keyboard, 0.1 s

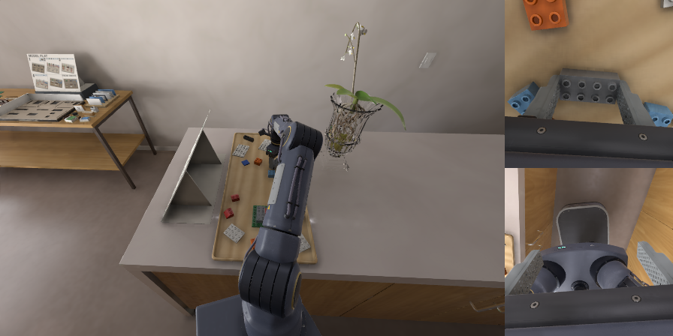R 404 232 -63, 0 100 0, 24 0 -97, 110. L 115 653 712, 0 100 -1, 65 0 76, 62. Base. Head 76 44. Camera 678, 0 70 72, 100 0 0

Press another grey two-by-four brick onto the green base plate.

L> r11 s1 x10
